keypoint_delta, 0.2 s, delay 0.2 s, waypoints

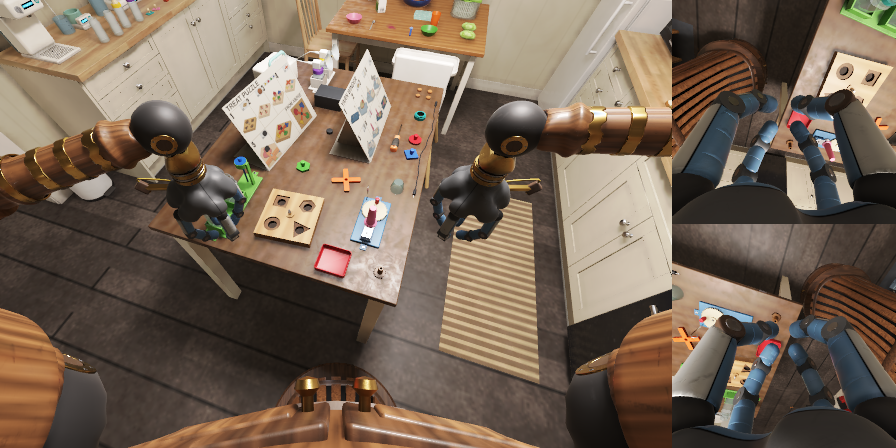R 276 579 362, 0 100 0, -71 0 -71, 26, tips 0 -23 179, 23 0 179, 0 23 179, -23 0 179. L -264 581 363, 0 100 0, -71 0 71, 32, tips 0 26 179, 25 0 179, 0 -26 179, -26 0 179. Base. Head 0 57. Camera 938, 0 84 54, 100 0 0

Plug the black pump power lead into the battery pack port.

R505500500501500503495500497i500500500m500500500r501500500 L504500500497500503503500497t500501501i500500500m500500500r500500500 B496437553 E499500
